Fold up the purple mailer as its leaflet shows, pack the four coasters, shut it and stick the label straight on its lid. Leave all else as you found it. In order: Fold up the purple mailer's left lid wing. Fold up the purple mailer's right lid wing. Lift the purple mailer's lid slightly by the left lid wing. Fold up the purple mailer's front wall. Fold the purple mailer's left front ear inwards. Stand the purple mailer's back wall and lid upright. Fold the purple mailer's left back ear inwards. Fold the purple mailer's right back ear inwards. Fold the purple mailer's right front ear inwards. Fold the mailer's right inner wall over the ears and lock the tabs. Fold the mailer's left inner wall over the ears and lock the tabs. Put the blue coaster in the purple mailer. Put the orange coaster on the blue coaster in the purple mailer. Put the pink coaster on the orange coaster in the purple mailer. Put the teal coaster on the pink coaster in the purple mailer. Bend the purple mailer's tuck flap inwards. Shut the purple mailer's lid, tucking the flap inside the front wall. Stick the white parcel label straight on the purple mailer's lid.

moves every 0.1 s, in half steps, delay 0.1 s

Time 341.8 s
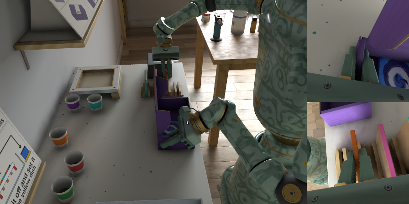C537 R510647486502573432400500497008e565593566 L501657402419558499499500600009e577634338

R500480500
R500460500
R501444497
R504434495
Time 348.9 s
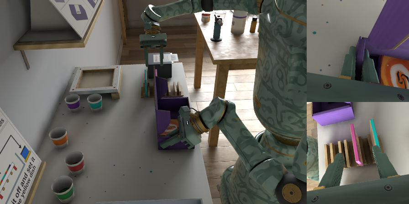C537 R498637496502573432400500497051e562592564 L501657402419558499499500600009e577633338

hold
hold
R505512485500500500496
R510524473
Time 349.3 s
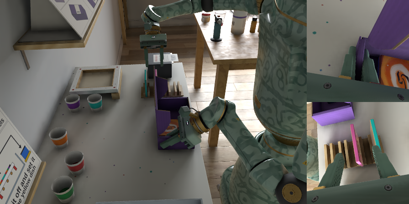C537 R498637495502573432400500497051e562592564 L501657402419558499499500600009e577633338

R508532467500500500496
R505532469
R503532470500500500496
R500530472
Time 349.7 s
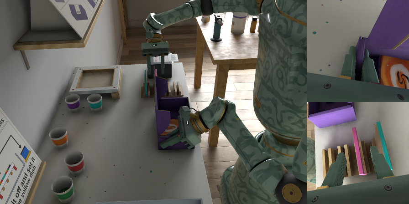C537 R499644488502573432400500497039e561596562 L501657402419558499499500600009e577633338

R500520484500500500496
hold
R500500500500500500496
hold
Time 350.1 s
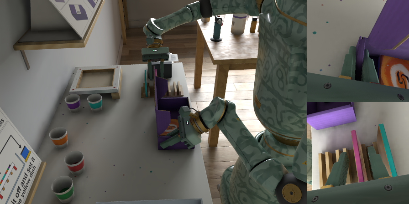C537 R499647485502573432400500497035e560598560 L501657402419558499499500600009e577633338

R499500498500500500496
hold
R500498500500500500496
hold
